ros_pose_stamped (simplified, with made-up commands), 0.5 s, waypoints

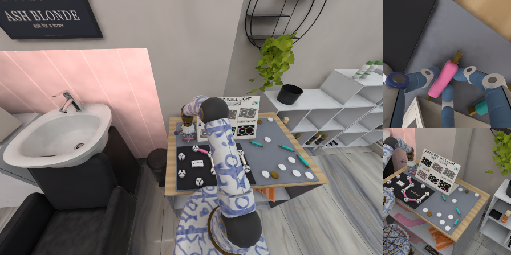R 584 129 27, 1 0 -100, 100 1 1, 21, tips 0 -20 146, 15 10 145, -15 10 145. Base. Head -4 47. Camera 20 145 748, 68 -5 -73, -7 -100 0
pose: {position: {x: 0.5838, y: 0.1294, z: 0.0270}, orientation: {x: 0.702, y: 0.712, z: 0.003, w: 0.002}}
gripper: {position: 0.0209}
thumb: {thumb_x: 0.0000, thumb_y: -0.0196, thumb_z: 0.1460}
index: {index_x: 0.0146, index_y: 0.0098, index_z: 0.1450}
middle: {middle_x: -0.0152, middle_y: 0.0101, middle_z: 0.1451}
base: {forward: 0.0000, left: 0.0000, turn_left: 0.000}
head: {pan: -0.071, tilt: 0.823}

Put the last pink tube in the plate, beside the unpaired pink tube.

pose: {position: {x: 0.5646, y: 0.1315, z: 0.0680}, orientation: {x: 0.666, y: 0.746, z: -0.003, w: 0.004}}
gripper: {position: 0.0059}
thumb: {thumb_x: 0.0000, thumb_y: -0.0131, thumb_z: 0.1433}
index: {index_x: 0.0111, index_y: 0.0057, index_z: 0.1429}
middle: {middle_x: -0.0120, middle_y: 0.0057, middle_z: 0.1431}
base: {forward: 0.0000, left: 0.0001, turn_left: 0.000}
head: {pan: -0.073, tilt: 0.823}
